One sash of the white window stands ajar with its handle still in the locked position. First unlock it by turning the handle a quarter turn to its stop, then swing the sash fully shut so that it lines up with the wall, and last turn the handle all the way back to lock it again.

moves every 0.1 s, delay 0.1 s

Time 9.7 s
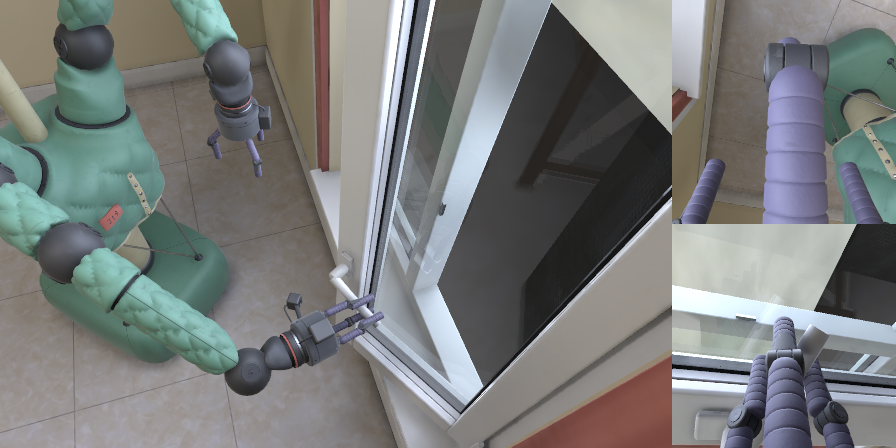C556 R519712342586508550533566432028e393678353 L455703425500600500453500412102e408597485

R496459500486500482500e499497502 L498497501
hold
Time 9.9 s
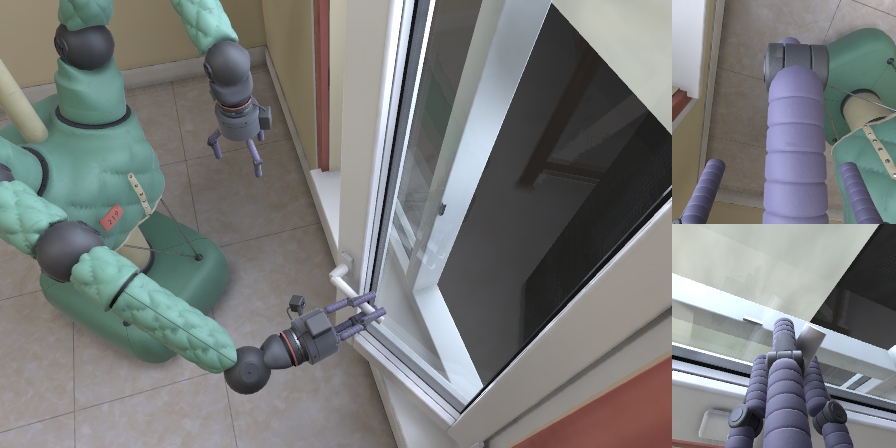C556 R520707341587503548539554425026e393677353 L455703425500600500453500412102e407597485

hold
hold
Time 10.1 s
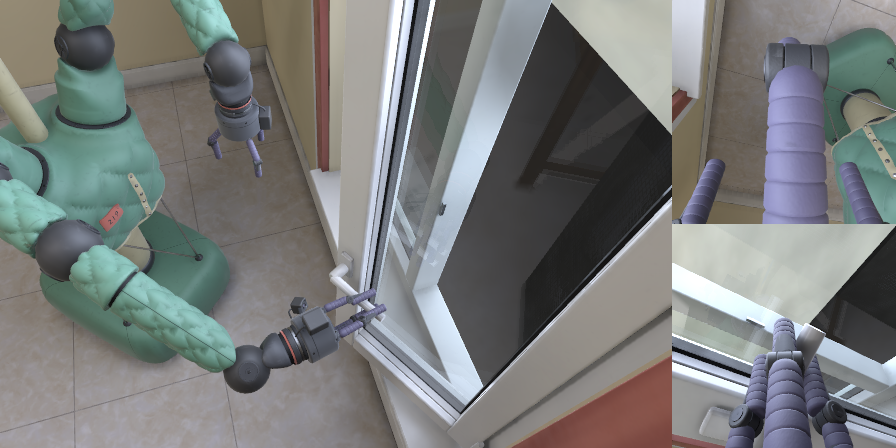C556 R520705341588501548542547422027e392677353 L455703425500600500453500412102e407597485

hold
hold
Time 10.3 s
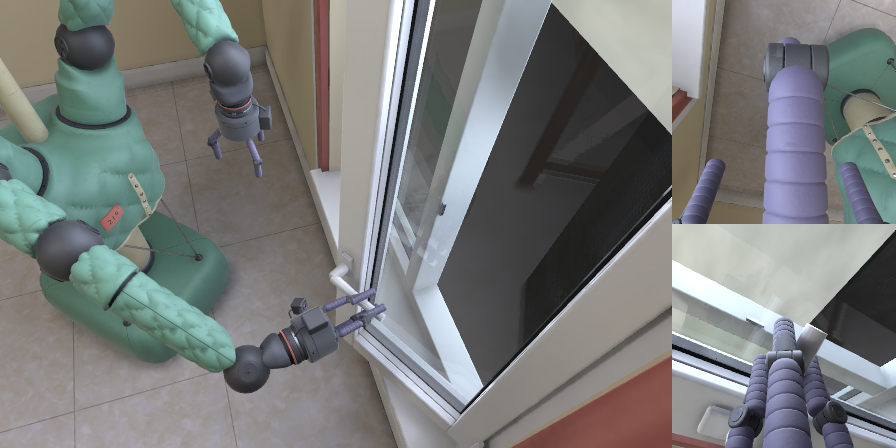C556 R520705341588500548543545422027e392677353 L455703425500600500453500412102e407597485

R503487509502504499500
R512497517505509501500
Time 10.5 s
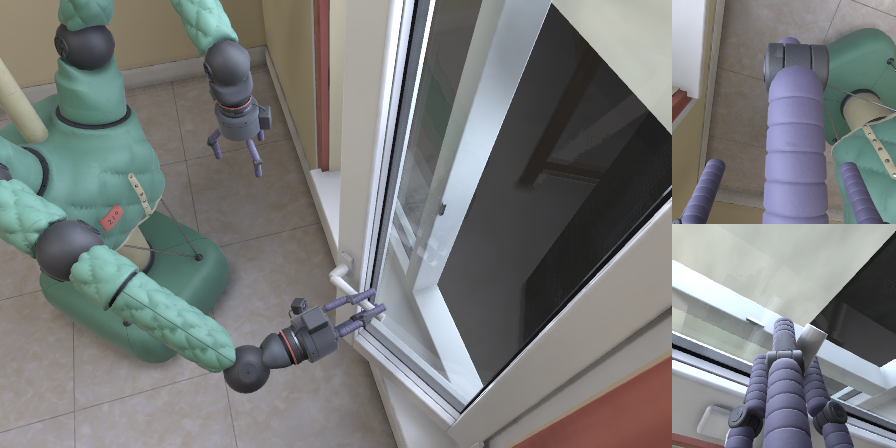C556 R520705341588500548543545422027e392677353 L455703425500600500453500412102e407597485

R523499529505514502500
R533499537504518501500
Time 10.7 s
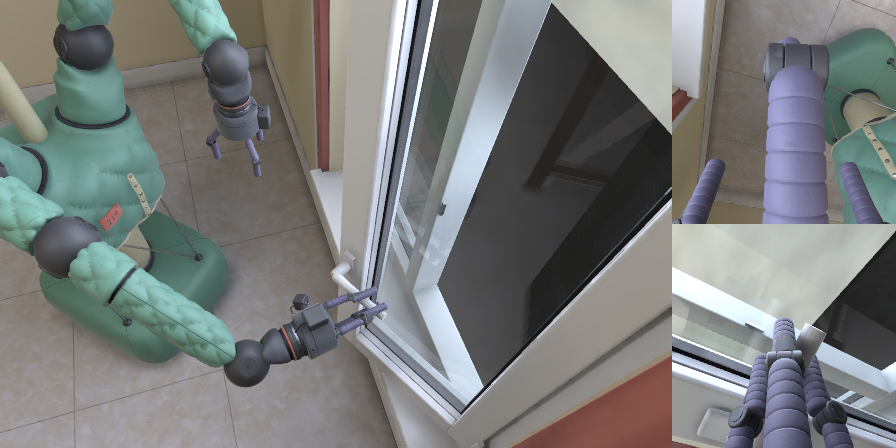C556 R521705343590500543538547421027e392676354 L454702425500600500453500412102e407597485

R539499541502519501500
R541498540501520500500e517506542 L501500501
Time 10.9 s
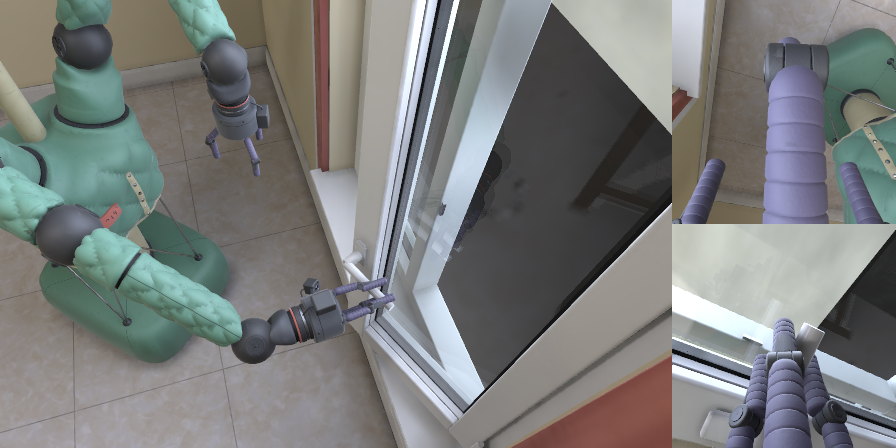C556 R526705349594500534530549418026e393674359 L454702425500600500453500412102e407597485

R542498536500520500500e520508541
R542498532500520500500e523514541
